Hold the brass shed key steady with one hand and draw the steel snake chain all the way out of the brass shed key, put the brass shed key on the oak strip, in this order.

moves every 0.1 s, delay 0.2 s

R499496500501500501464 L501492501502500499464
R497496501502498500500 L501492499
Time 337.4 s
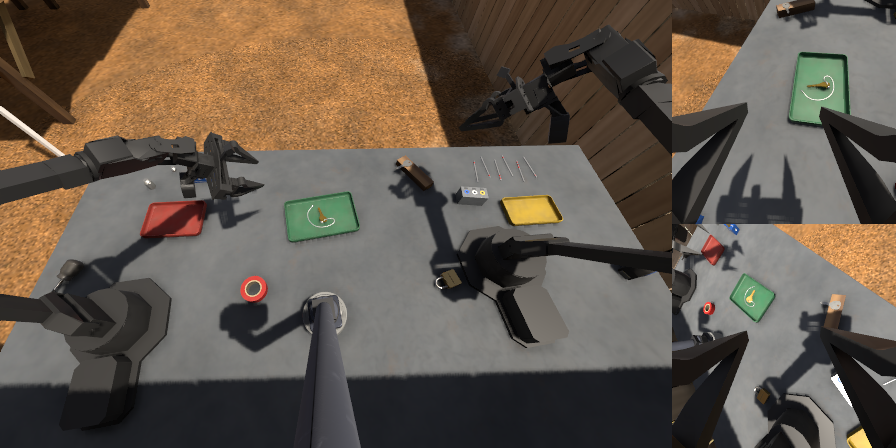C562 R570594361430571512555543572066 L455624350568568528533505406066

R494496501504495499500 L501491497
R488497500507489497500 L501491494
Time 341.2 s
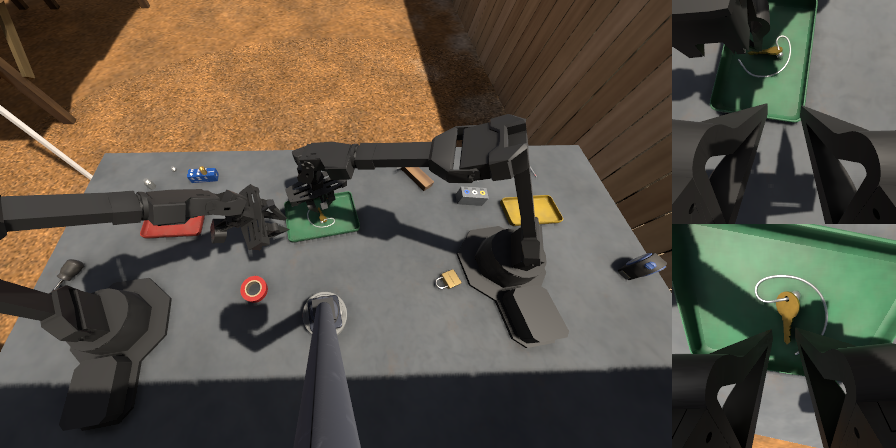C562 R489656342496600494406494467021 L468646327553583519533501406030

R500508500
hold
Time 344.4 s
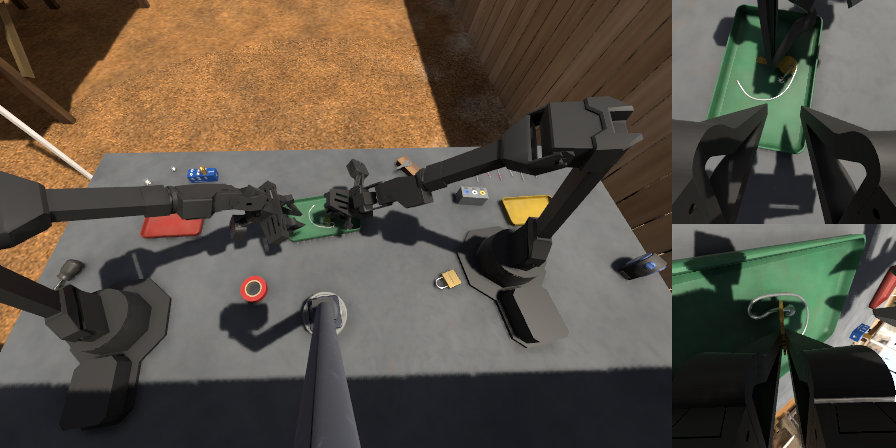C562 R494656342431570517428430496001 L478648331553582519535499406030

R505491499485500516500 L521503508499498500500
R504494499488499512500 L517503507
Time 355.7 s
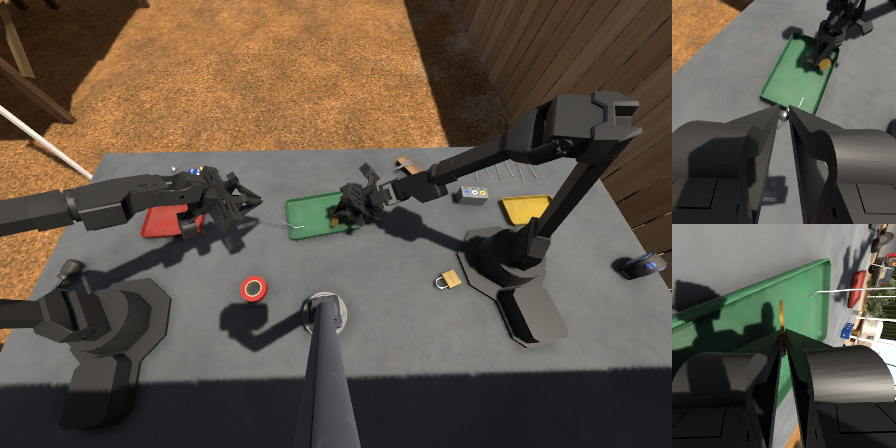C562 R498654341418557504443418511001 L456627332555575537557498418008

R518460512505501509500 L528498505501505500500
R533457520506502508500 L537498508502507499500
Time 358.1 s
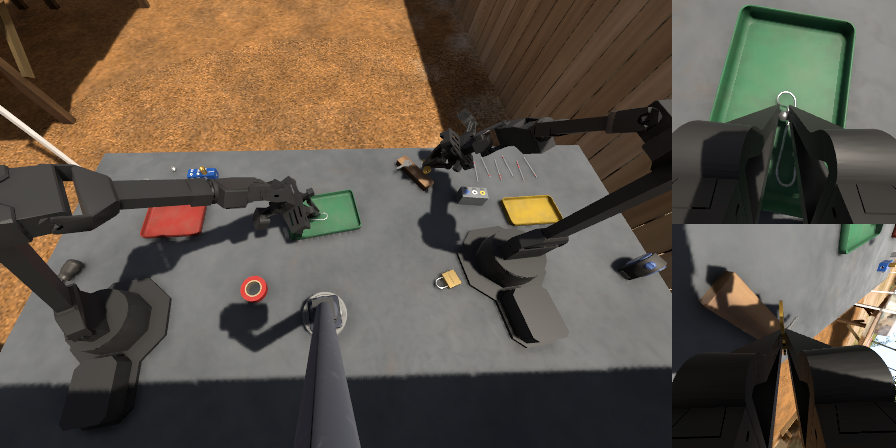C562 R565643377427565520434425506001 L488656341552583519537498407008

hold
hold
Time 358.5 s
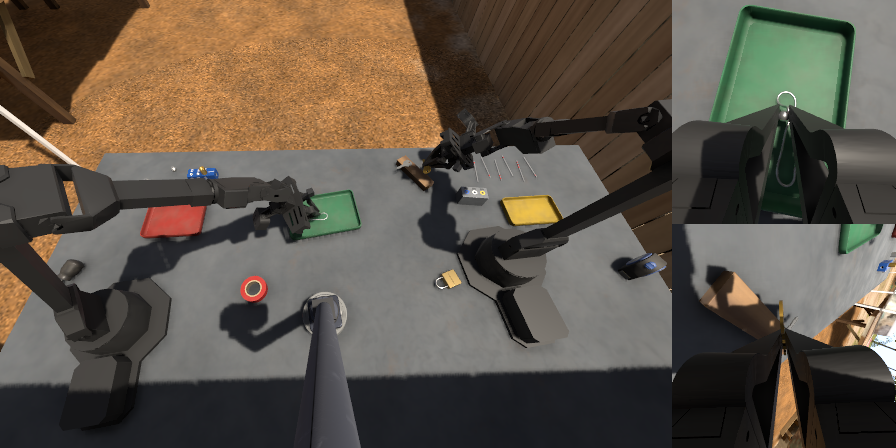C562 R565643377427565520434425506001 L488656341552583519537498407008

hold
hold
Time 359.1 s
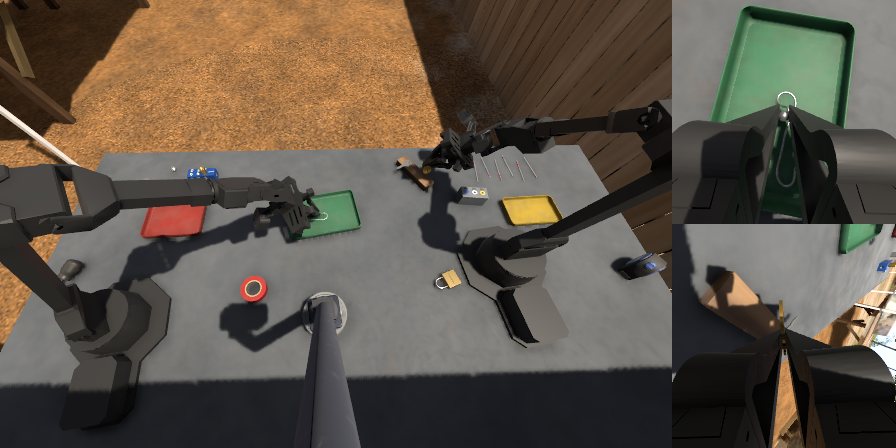C562 R565643377427565520434425506001 L488656341552583519537498407008

R500505503 L510493505503500497500
R500510503502499499500 L513495506
R500515503502499499500 L514497507
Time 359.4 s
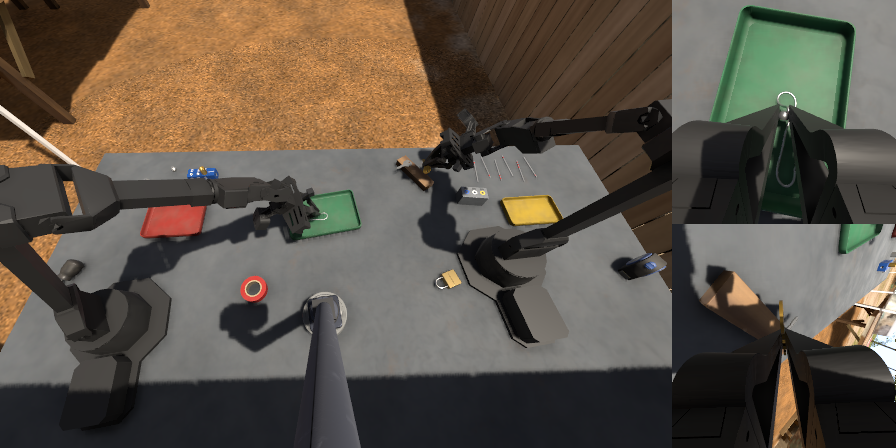C562 R565644377427565520434425506001 L488656341552583519537498407008

R500518501502498499500 L514501507
R499520500 L512503507502499498500
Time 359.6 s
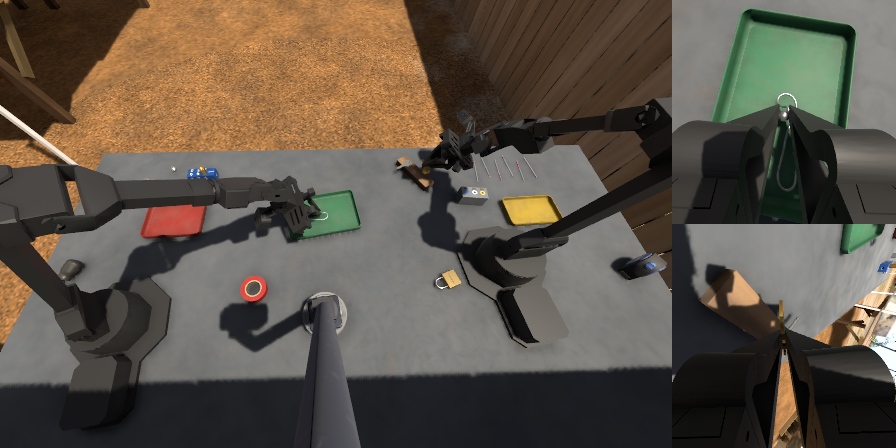C562 R565645378427565520434425505001 L489656342552583520537499407008

R499517500 L510502506
R500513499 L508500505
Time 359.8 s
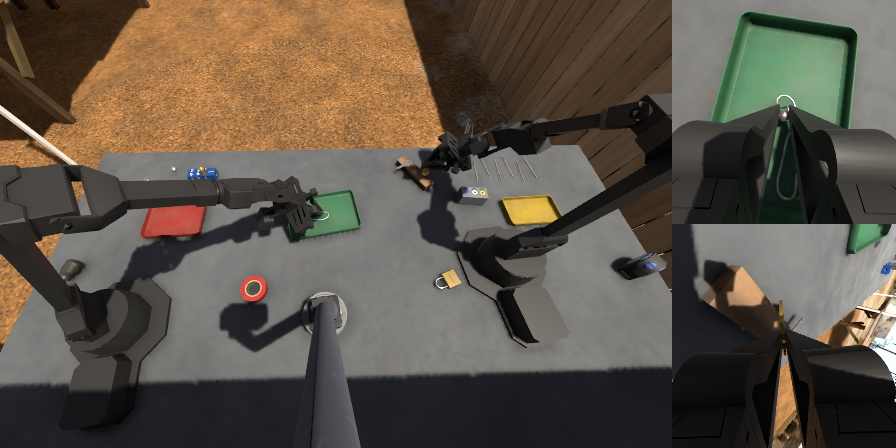C562 R566647378427566521433425503001 L490657342553583520537499407008

R500508499
hold
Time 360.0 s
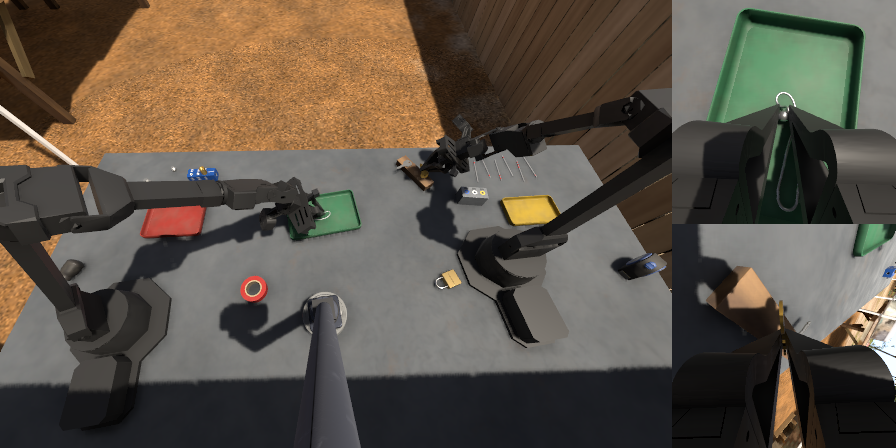C562 R566650378427566520433426502001 L491659343552583521537500407008

hold
hold
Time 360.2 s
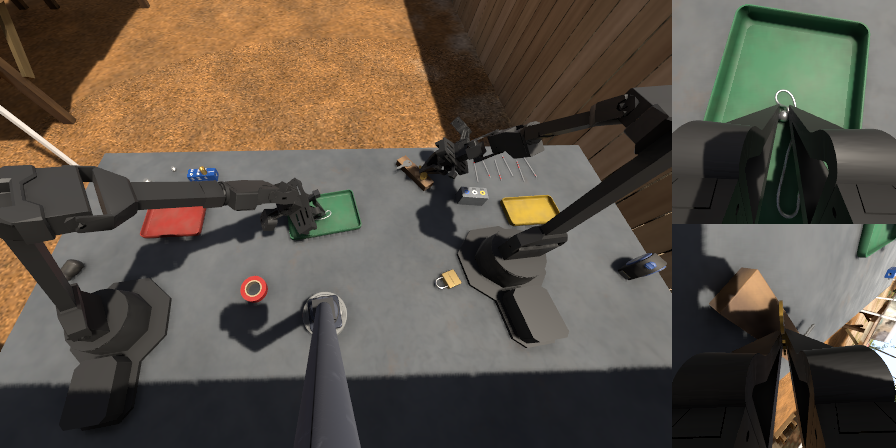C562 R566651378427566520433426502001 L491660343552583521537500407008

R500501499500500500512 L505492503502500498514
hold
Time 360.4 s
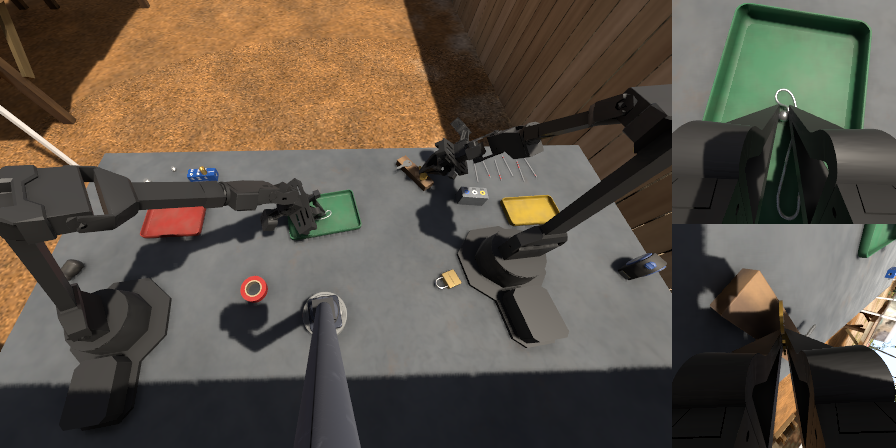C562 R566652378427566520433425502001 L491660343552583521537500407008

hold
hold
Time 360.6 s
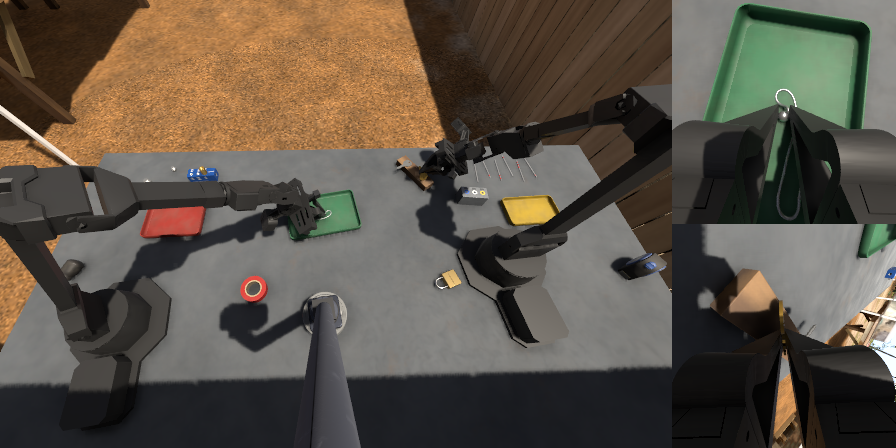C562 R566652378427566520433425502005 L491660343552583521537500407014

R501501499 L505491502
R503497500501500500500 L505484502
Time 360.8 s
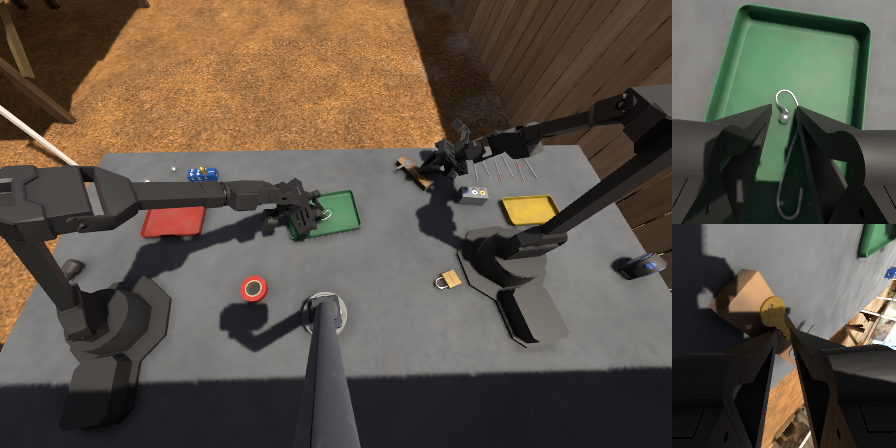C562 R565652378427565520434425502012 L491660343552583521537500407022

R505493501503499500500 L503477501502500497500
R513488504 L500469501
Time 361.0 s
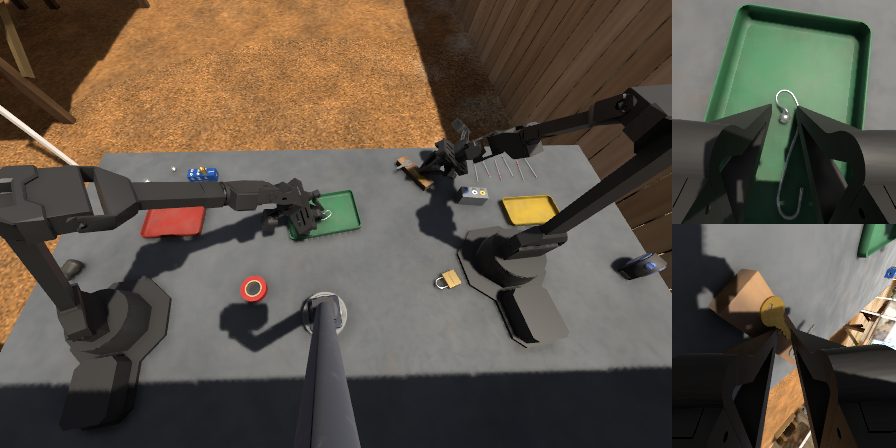C562 R565652378427565520434425502012 L491660343552583521537500407022

R520483508504500499500 L496461501502500496540
R526476509 L492452501502500496540
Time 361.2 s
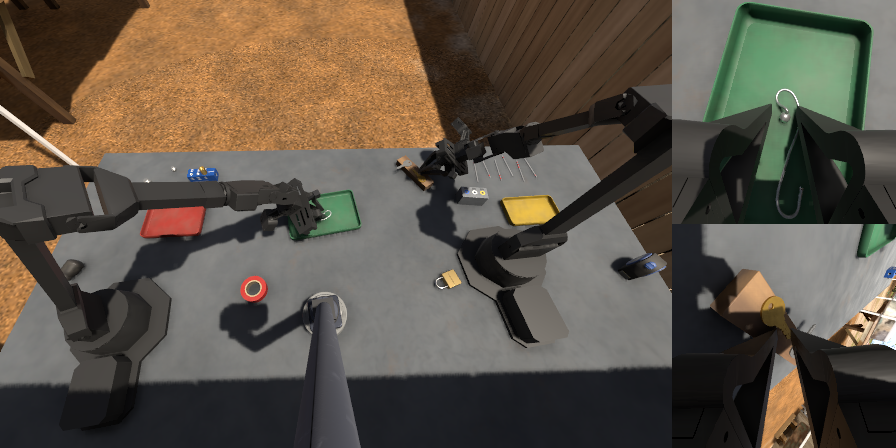C562 R566652378427565520434425502012 L491660343552583521538500407022

R527470510504501500540 L488448500502499496538
R525463508504500500540 L486446499
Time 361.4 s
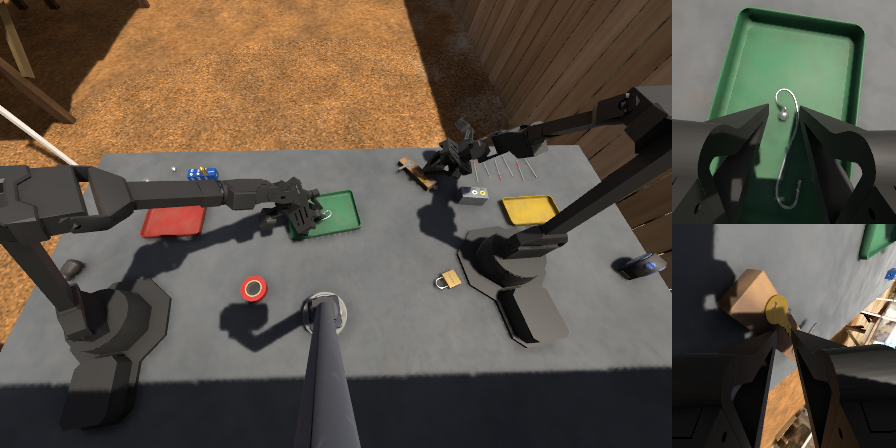C562 R569651378427566519433426502013 L490658343552583520537500407032

R522458506504500500540 L486447497
R518453505505500500540 L485448496
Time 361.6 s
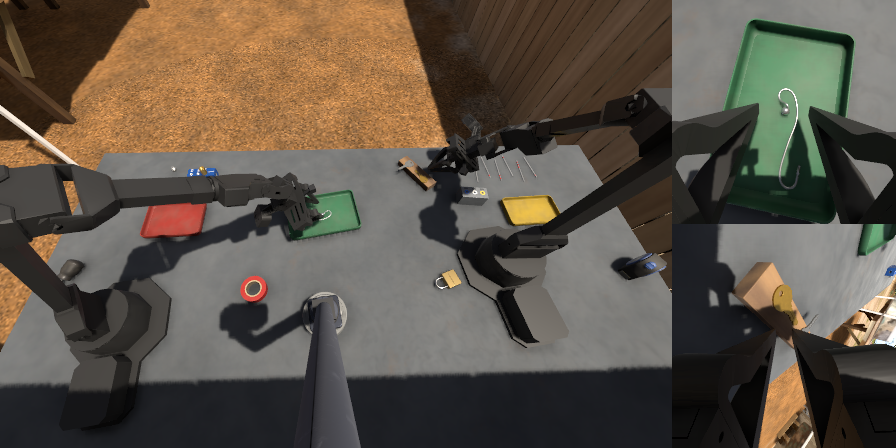C562 R573648379427566520433426503019 L488653342552583520537499407050

R514451504505500499533 L484449495
R510453504 L484452495
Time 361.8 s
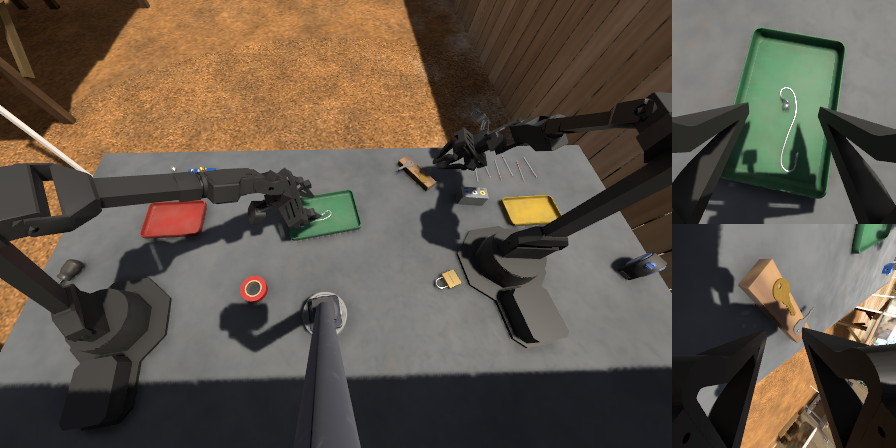C562 R576643379427566519434425503037 L486648342552583520538499407065

R508458504 L486456495
R506465504 L489462495
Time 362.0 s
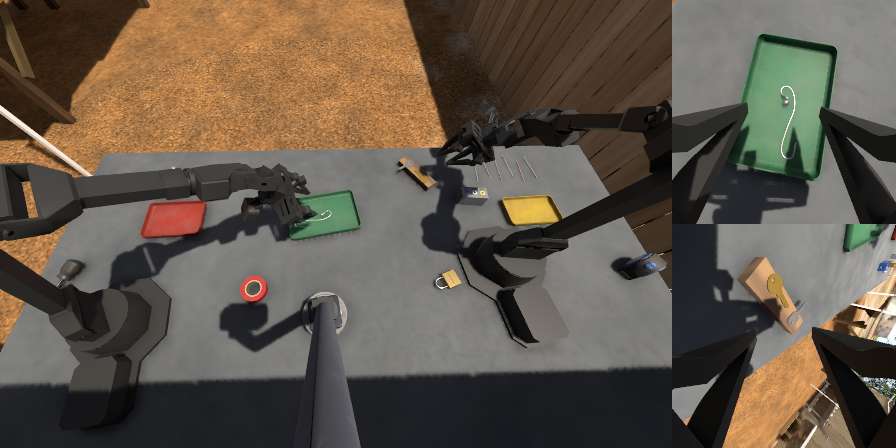C562 R578637379427566520434425503055 L484643341552583520538499407065

R505473504 L493468496
R503479504
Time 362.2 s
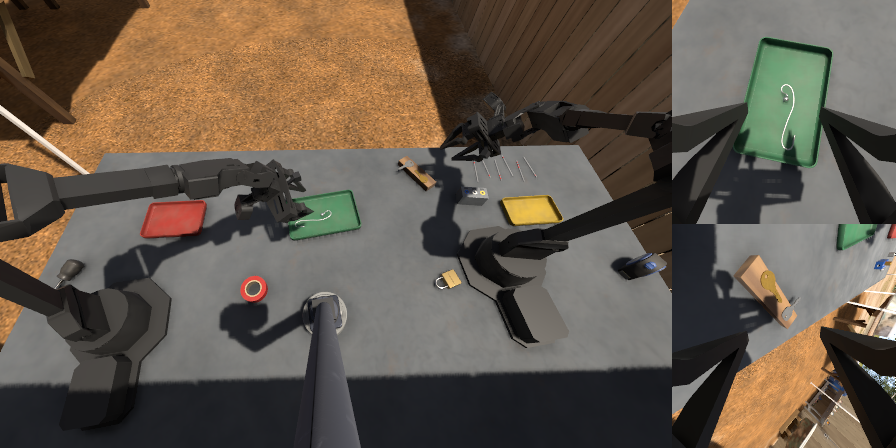C562 R579632379427566520433426503066 L482639340552583521538499407065

hold
L498481500
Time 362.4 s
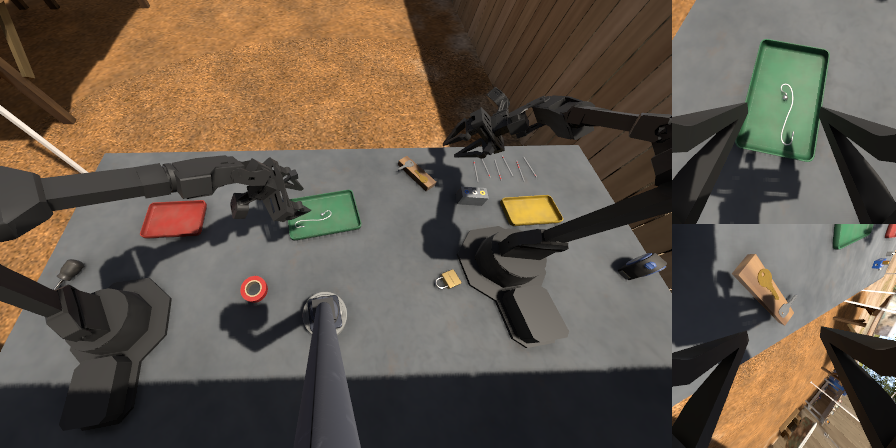C562 R580630379428566520433426503066 L481636339552583521538499407065

hold
hold
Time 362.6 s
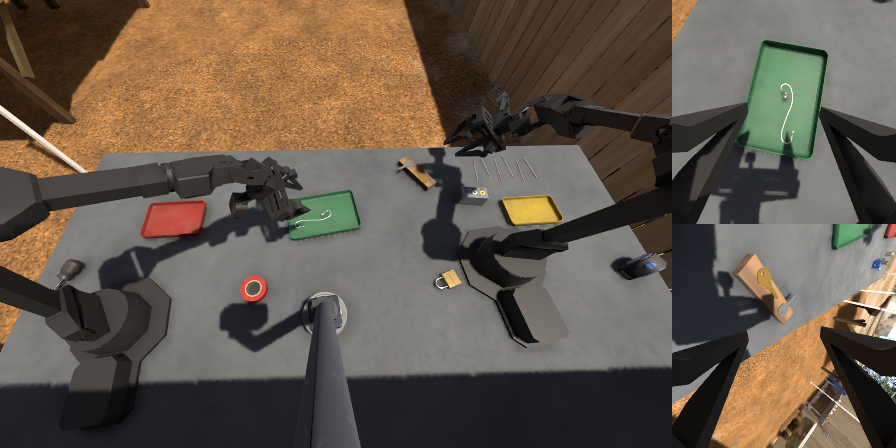C562 R580629379428566520433426503066 L480636339552583521538499407065

hold
hold
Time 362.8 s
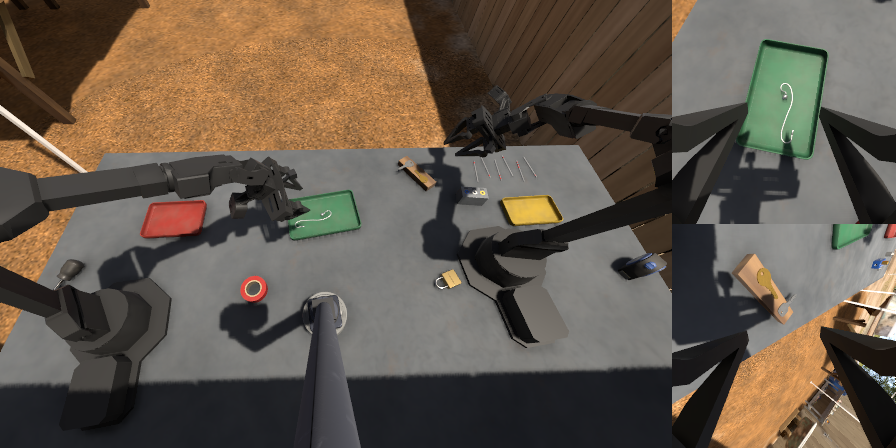C562 R580629379428566520433426503066 L480636339552583521538499407065

hold
hold
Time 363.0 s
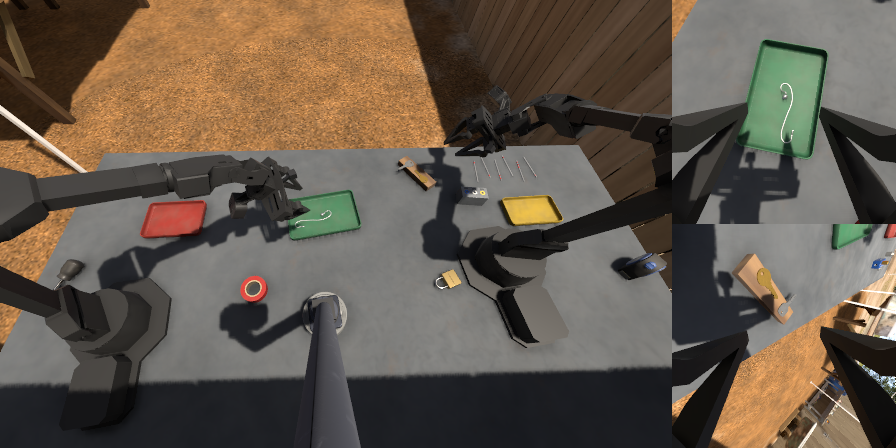C562 R580629379428566520433426503066 L480636339552583521538499407065

hold
hold
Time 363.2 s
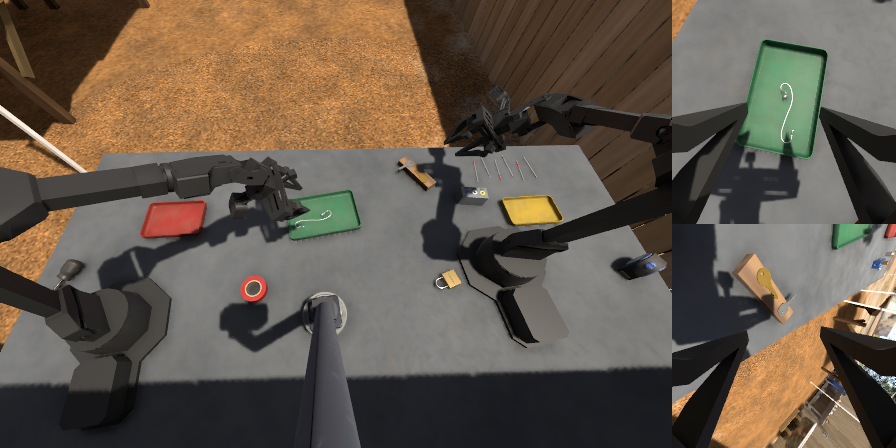C562 R580629379428566520433426503066 L480636339552583521538499407065

hold
hold
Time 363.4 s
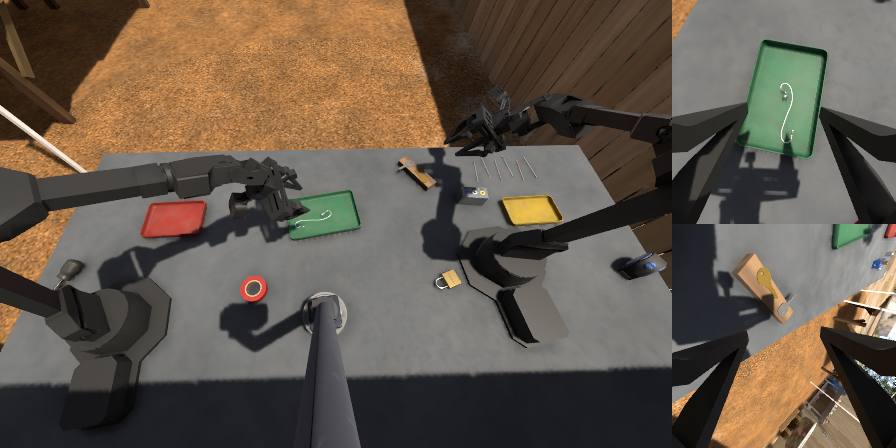C562 R580629379428566520433426503066 L480636339552583521538499407065

L500482501
hold
